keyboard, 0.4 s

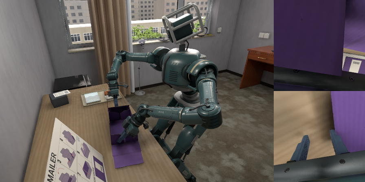R -160 585 975, 9 91 -40, 20 -41 -89, 48. L -114 606 680, -66 73 -15, 22 0 -98, 1. Base. Camera 1437, -2 43 90, 100 4 0

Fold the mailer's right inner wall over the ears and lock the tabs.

R> d3 r3 s12 k14 l3 L> x1
